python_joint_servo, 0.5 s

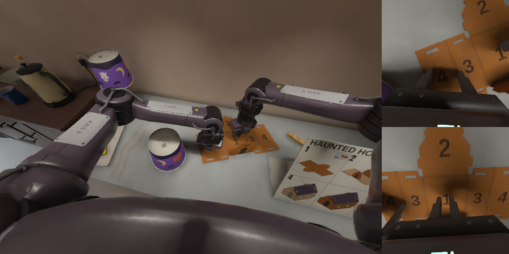R joints 93 37 -111 90 -72 3 -56, 506 -196 45, -2 -1 -100, 33 -94 1, 17. L joints 78 8 -101 94 -73 -32 -16, 450 -53 23, 34 -6 -94, -17 -99 0, 60. Torso joints 696. Base. Camera 129 6 616, 58 6 -81, 10 -99 0
right.servo_j([1.629, 0.640, -1.938, 1.566, -1.259, 0.051, -0.981])
right.gripper.move(0.017)
left.servo_j([1.370, 0.137, -1.756, 1.640, -1.275, -0.558, -0.279])
left.gripper.move(0.060)
torso.move(0.696)
base.move(0.000, 0.000, 0.000)

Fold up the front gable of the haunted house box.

right.servo_j([1.771, 0.827, -1.978, 1.871, -1.231, 0.000, -0.837])
right.gripper.move(0.084)
left.servo_j([1.379, 0.135, -1.789, 1.624, -1.230, -0.540, -0.311])
torso.move(0.694)
